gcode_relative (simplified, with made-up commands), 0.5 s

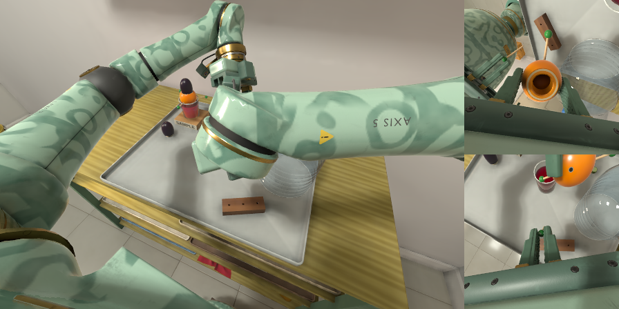R 367 155 205, 46 34 -82, 68 -73 8, 9. L 480 176 221, -51 -43 -74, 86 -31 -41, 59. Base. Head 26 48. Camera 145 35 491, 60 30 -74, 44 -90 0

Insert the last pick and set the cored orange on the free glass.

T1 G91 G1 X30.2 Y18.0 Z82.2 A3.7 B-16.0 C-0.7 S0.3
T2 G91 G1 X1.3 Y12.8 Z1.0 A2.5 B4.6 C-1.0 S56.5
